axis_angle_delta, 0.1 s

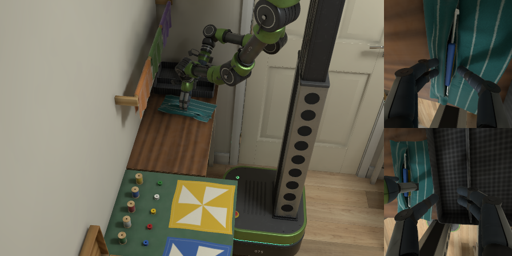R 413 -247 97, 27 16 -95, 0 -99 -17, 35, tips 0 -27 145, 12 25 146, -12 25 146. L 449 -87 30, 5 30 -95, -18 -94 -30, 34, tips 0 26 146, 12 -25 147, -12 -25 147. Base. Camera 181 1669 1506, 10 -73 -68, -99 -13 0

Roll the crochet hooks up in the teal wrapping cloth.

right position: 0.0 0.0 0.0; gripper: 3.6; thumb: 0.0 0.0 0.0; index: 0.0 0.0 0.0; middle: 0.0 0.0 0.0
left position: 0.0 0.0 -0.3; gripper: 3.5; thumb: 0.0 0.0 0.0; index: 0.0 0.0 0.0; middle: 0.0 0.0 0.0
base: 0.0 0.0 0.0
